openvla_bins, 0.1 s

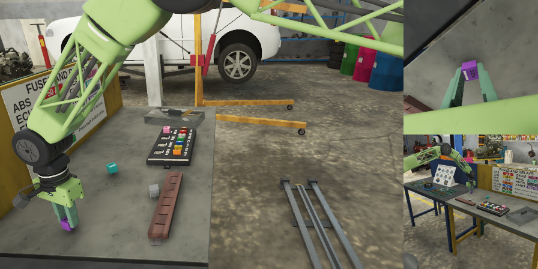R -346 234 669, 2 91 42, -92 -15 36, 28. Base. Camera 510, -2 -91 -42

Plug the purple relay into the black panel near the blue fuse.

128 120 124 128 128 128 0 128 128 128
